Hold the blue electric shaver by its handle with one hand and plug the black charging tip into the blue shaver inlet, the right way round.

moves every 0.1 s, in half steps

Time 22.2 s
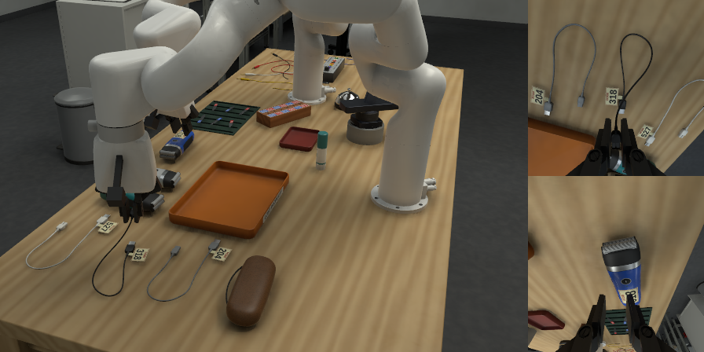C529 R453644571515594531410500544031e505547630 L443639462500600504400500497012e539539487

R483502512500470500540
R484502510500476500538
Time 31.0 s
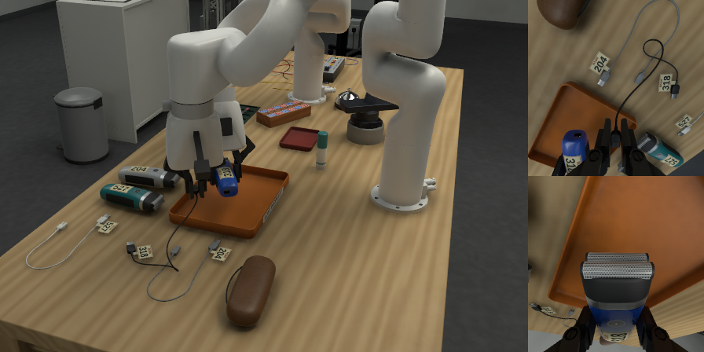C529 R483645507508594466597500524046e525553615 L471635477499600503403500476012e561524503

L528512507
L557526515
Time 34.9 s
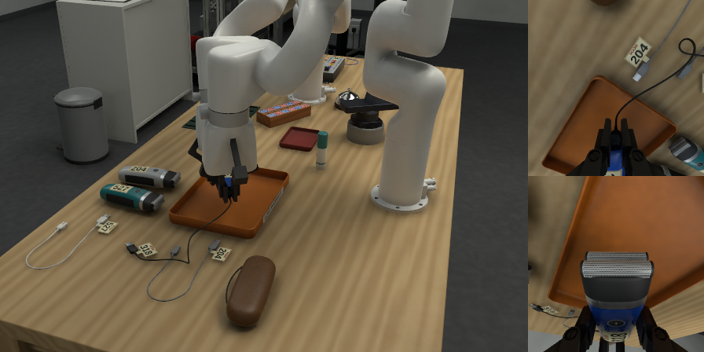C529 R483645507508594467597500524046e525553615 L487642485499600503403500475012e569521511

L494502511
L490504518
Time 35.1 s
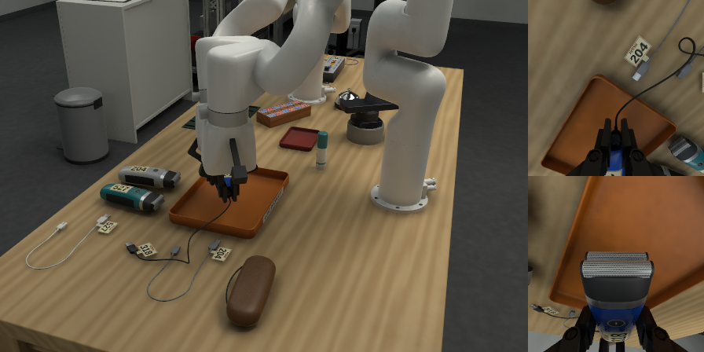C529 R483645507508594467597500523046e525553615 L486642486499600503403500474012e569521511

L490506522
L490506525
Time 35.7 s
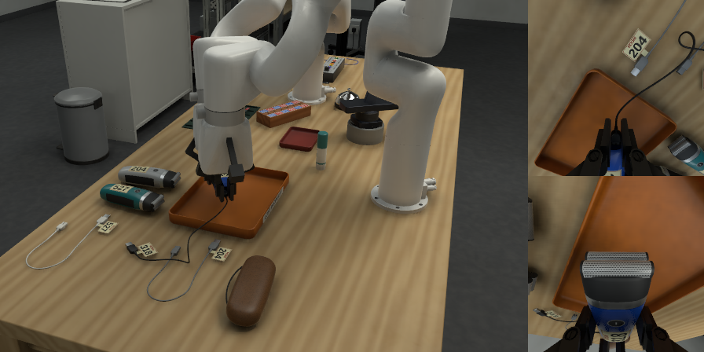C529 R481646509507594468597500523046e525553615 L485643488499600502404500474012e568522510

hold
hold
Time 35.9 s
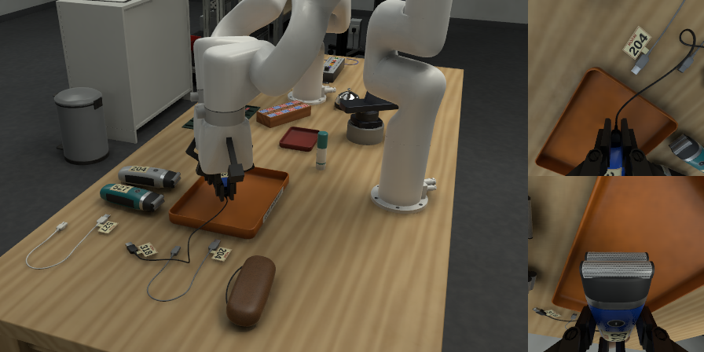C529 R482646508507594468597500523046e525553615 L485643489499600502403500474012e568522510

hold
L503496503
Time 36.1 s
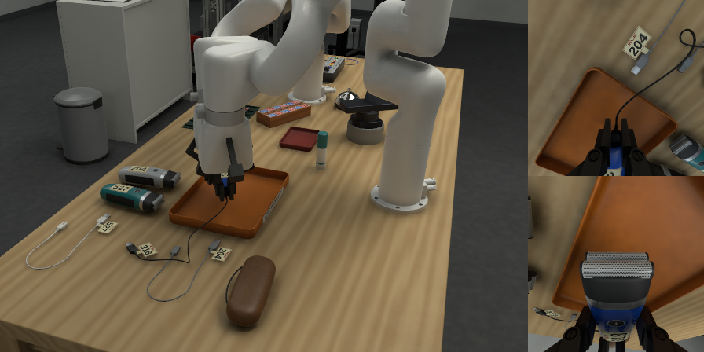C529 R482646508507594468597500523046e525553615 L485643488499600502403500474012e568522510

L509492492
L511492486
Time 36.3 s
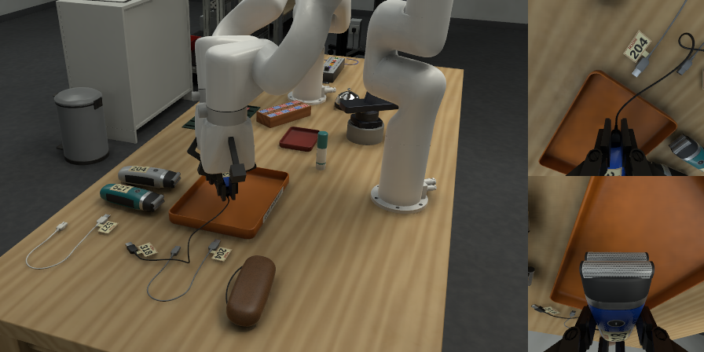C529 R483645507508594467597500523046e525553615 L486642487499600503403500475012e569521511

L510494488
hold
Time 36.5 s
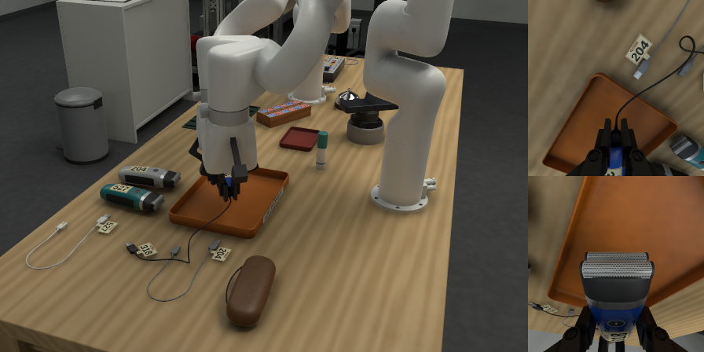C529 R484644506508594466597500524046e525553615 L487642486499600503403500475012e570521511

L502496494
hold
hold
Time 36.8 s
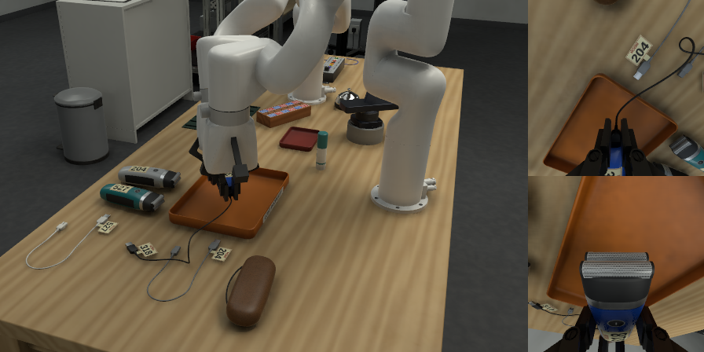C529 R484644506508594466597500524046e525553615 L487642486499600503403500475012e570521511

R496516505 L499514502
R496530505e503514490 L496530505
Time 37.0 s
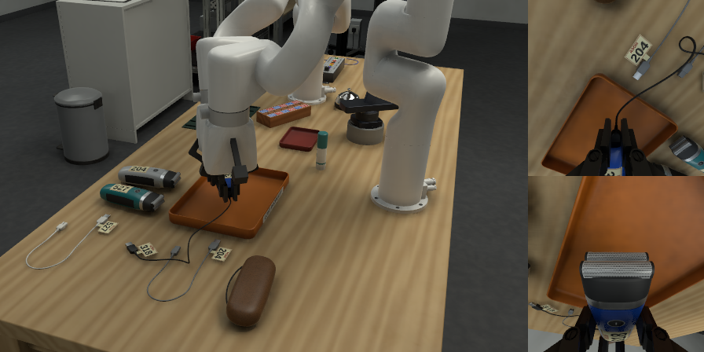C529 R483645506508594466597500524046e525553615 L487642486499600503403500475012e570521511

R496546505 L499544504
R499546502 L499544502
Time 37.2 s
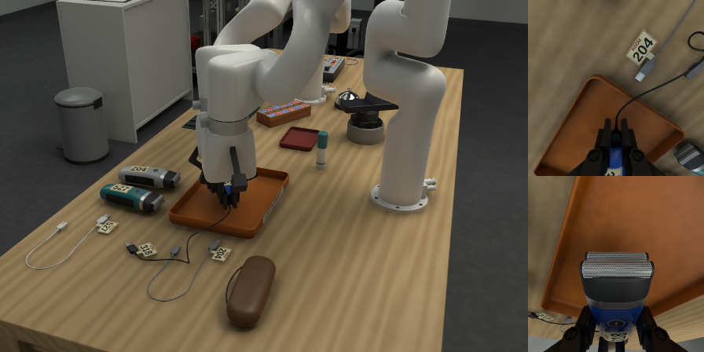C529 R483651506508594466597500524046e525555613 L487648487499600503403500475012e566522509

R500540500 L502540501
R500530500 L502530501
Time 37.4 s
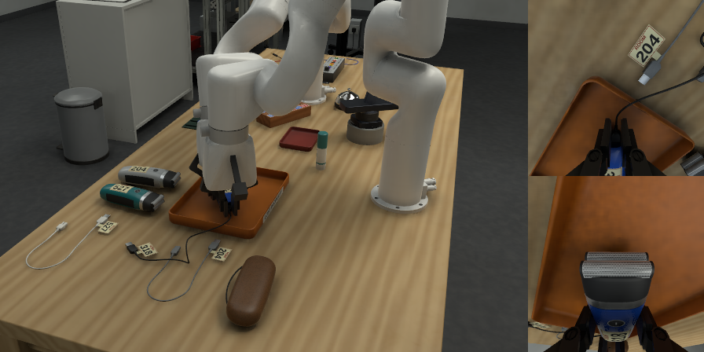C529 R483655507508594466597500524046e525557612 L487652487499600503403500475012e564523506

R498516499 L500516500
R500508500 L500508500
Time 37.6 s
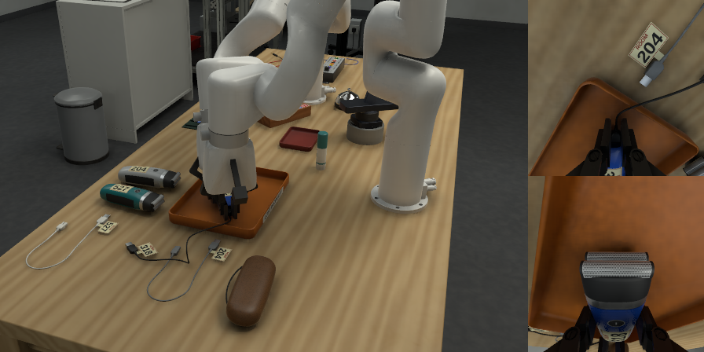C529 R483656507508594466597500524046e525558612 L487653487499600503403500475012e562523505

hold
hold
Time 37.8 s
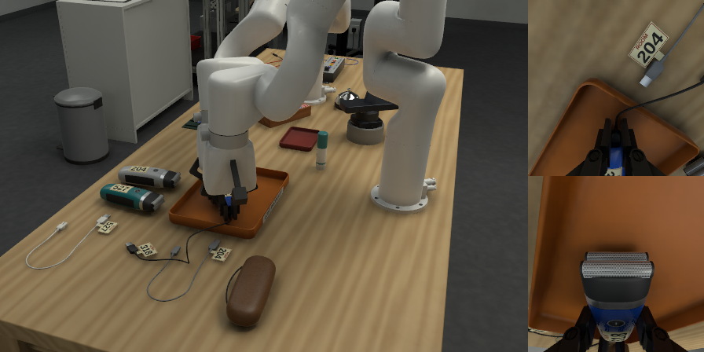C529 R483656507508594466597500524046e525558611 L487654487499600503403500475012e562523505

R500500500500500500526 L500500500500500500524
hold
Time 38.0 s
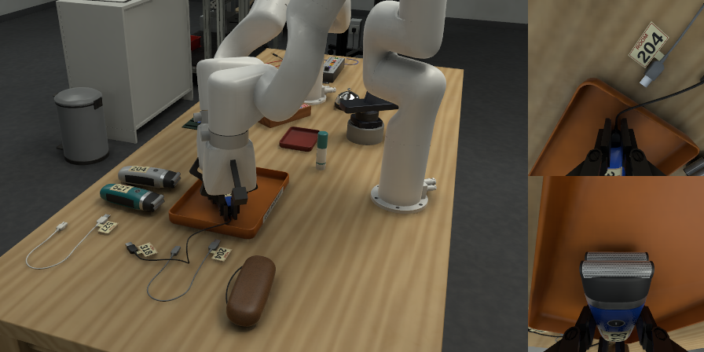C529 R483656507508594466597500524047e525558611 L487654487499600503403500475013e562523505

hold
R500502500
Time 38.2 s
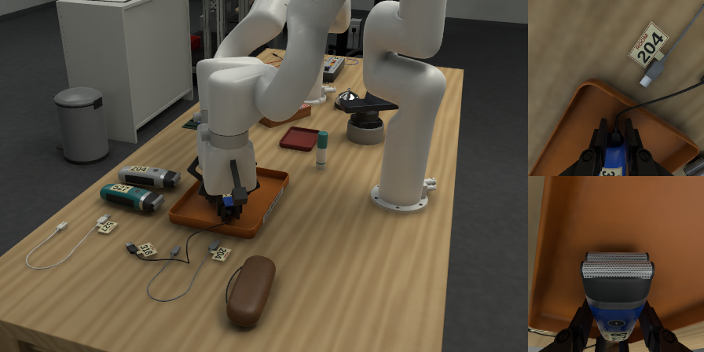C529 R483656507508594466597500524061e525558611 L487654487499600503403500475027e562523505

hold
hold
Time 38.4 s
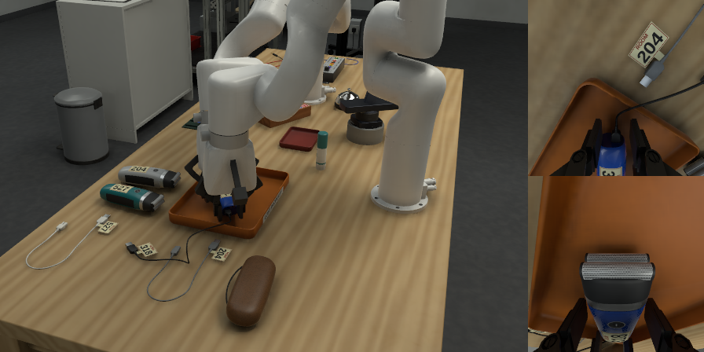C529 R483657507508594466597500524072e525559611 L487654487499600503403500475036e562523505

R500498500 L500498500
R499488502 L501488498
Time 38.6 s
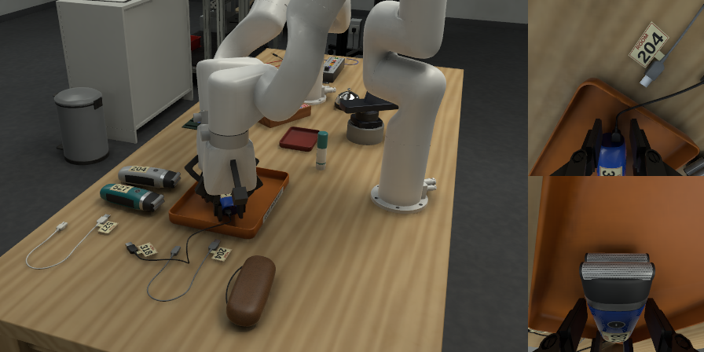C529 R483656507508594467597500524072e525559611 L487653487499600503403500475036e562523505

R499474504 L501474496
R497448510 L500450490
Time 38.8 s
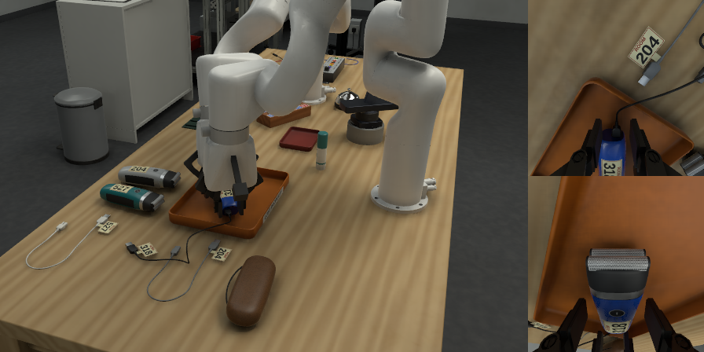C529 R483653507508594466597500524072e525557612 L487650486499600503403500475036e564523506

R497430516 L503430484
R494422523 L505420475
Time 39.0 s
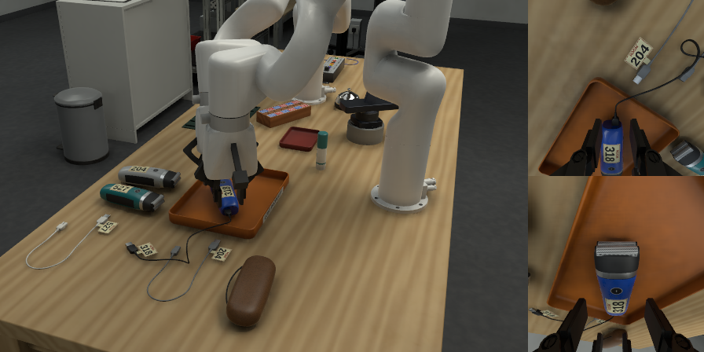C529 R482645509508594466597501524072e526553615 L487642484499600503403499475036e568522510

R493426528 L508426471
R494442526 L506440474
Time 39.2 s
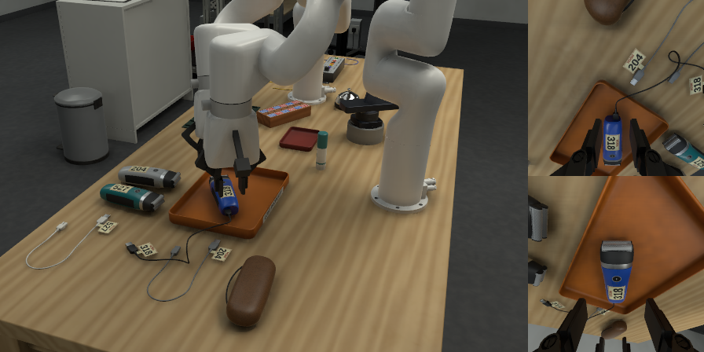C529 R482638512508594466597501524072e527548618 L488635481498600503403499475036e573521513

R496458517 L505458481
R498482512 L503480490
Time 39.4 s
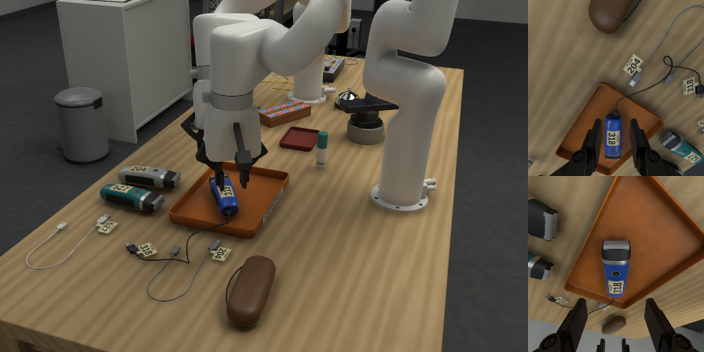C529 R482635513508594466597500524072e527545621 L489632480499600503403500475036e575521515

hold
R499498502
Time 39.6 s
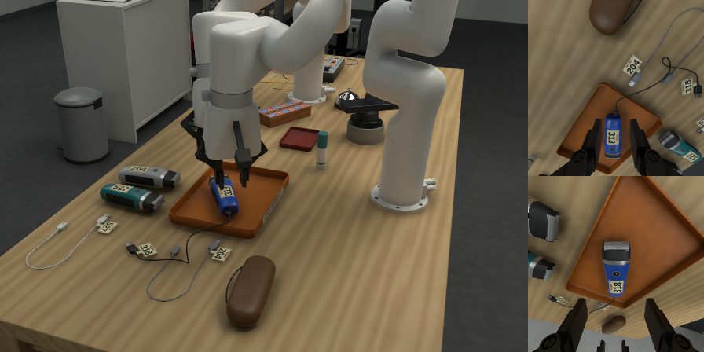C529 R481634514508594466597500524072e527545621 L489631479499600503403500475036e575521515

L500500500
hold
